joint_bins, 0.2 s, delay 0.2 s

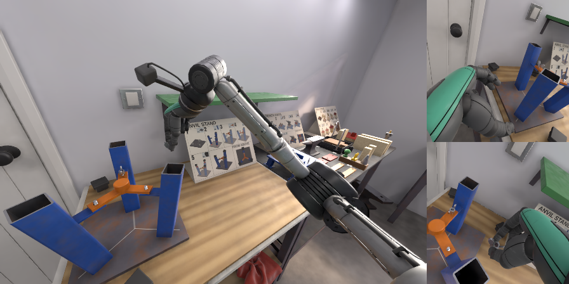R joints 86 22 -44 99 57 -97 45, 542 -6 320, 0 20 -98, 96 29 6, 3, tips 15 34 124, 16 60 125, 7 44 66, -10 41 59, -21 41 53. L joints -7 29 66 128 97 -91 28, 339 385 245, 26 -77 -58, -96 -25 -11, 72, tips 15 -4 124, 23 -90 125, 7 -90 126, -10 -40 66, -22 -39 59. Torso joints 215. Base. Head -15 16. Camera 164 -24 498, 87 -25 -42, -25 -97 4

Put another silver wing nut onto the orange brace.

134 120 103 128 126 129 142 0 128 128 128 128 127 128 128 128 127 128 129 127 128 128 128 128 128 128 128 128 128 128 190 128 128 128 128 128 128 128 128 128 128 128 128 128 128 128 128 128 128 128 128 128
